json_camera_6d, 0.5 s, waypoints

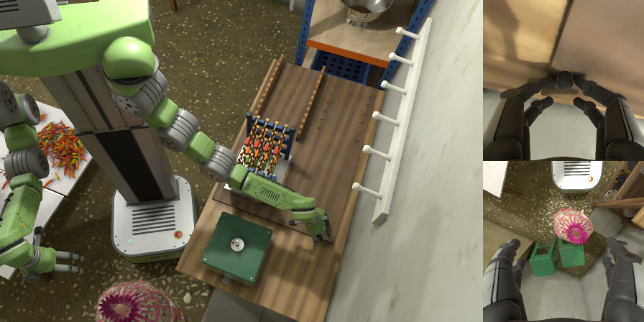R -555 321 1093, 0 46 89, 99 -13 6, 126, tips 18 -74 147, 18 74 147, -18 74 147, -18 -74 147. L 304 257 1370, 43 42 80, 3 -89 46, 33, tips 18 24 147, 18 -24 146, -18 -24 146, -18 25 146. Base. Camera 1373, -1 -46 -89
{"right": {"position": [-0.555, 0.321, 1.093], "rotation": [-0.141, -0.880, 0.453, 0.990, -0.127, 0.062], "gripper": 0.126, "thumb": [0.018, -0.074, 0.147], "index": [0.018, 0.074, 0.147], "middle": [-0.018, 0.074, 0.147], "ring": [-0.018, -0.074, 0.147]}, "left": {"position": [0.304, 0.257, 1.370], "rotation": [-0.904, 0.174, 0.392, 0.028, -0.889, 0.458], "gripper": 0.033, "thumb": [0.018, 0.024, 0.147], "index": [0.018, -0.024, 0.146], "middle": [-0.018, -0.024, 0.146], "ring": [-0.018, 0.025, 0.146]}, "base": [0.000, 0.000, 0.000]}

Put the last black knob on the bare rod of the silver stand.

{"right": {"position": [-0.555, 0.321, 1.093], "rotation": [-0.141, -0.880, 0.453, 0.990, -0.127, 0.062], "gripper": 0.126, "thumb": [0.018, -0.074, 0.147], "index": [0.018, 0.074, 0.147], "middle": [-0.018, 0.074, 0.147], "ring": [-0.018, -0.074, 0.147]}, "left": {"position": [0.304, 0.257, 1.370], "rotation": [-0.903, 0.174, 0.392, 0.028, -0.888, 0.458], "gripper": 0.020, "thumb": [0.018, 0.019, 0.147], "index": [0.018, -0.015, 0.146], "middle": [-0.018, -0.017, 0.146], "ring": [-0.018, 0.015, 0.146]}, "base": [0.000, 0.000, 0.000]}
